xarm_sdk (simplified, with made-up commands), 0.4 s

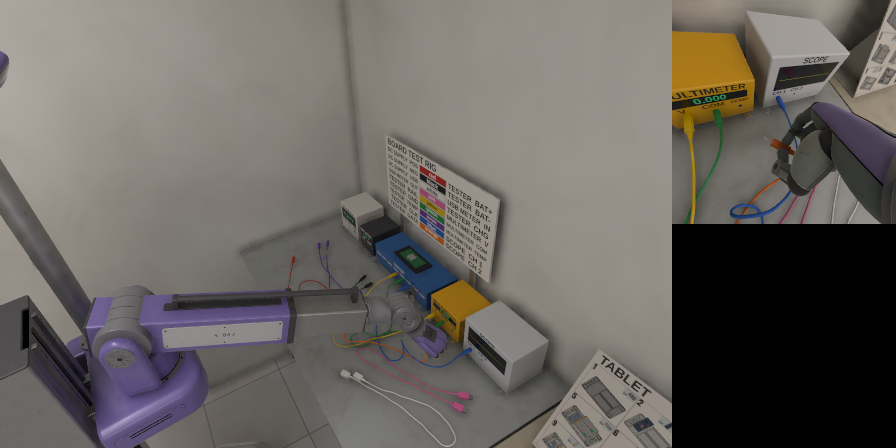R 727 -212 71, 9 34 -93, 57 -79 -23, 0, tips 18 37 105, 19 56 103, 7 32 70, -8 29 65, -17 31 57. Base. Camera 169 -811 1098, 38 73 -57, 84 -53 -12
arm.set_servo_cartesian([727.3, -211.7, 71.2, -166.0, -15.8, 32.1])
arm.set_gripper_position(0)
arm.move_thumb(17.6, 37.0, 104.8)
arm.move_index(19.5, 55.7, 103.1)
arm.move_middle(6.9, 32.1, 70.2)
arm.move_ring(-7.6, 28.8, 64.7)
arm.move_little(-17.1, 31.0, 56.8)
base.move(0.0, 0.0, 0.0)

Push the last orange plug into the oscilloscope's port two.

arm.set_servo_cartesian([755.3, -295.0, 68.3, -165.0, -14.9, -1.0])
arm.move_thumb(20.7, 58.7, 88.5)
arm.move_index(23.6, 38.0, 88.3)
arm.move_middle(6.9, 32.0, 70.1)
arm.move_ring(-7.8, 29.0, 63.9)
arm.move_little(-16.7, 31.0, 57.3)
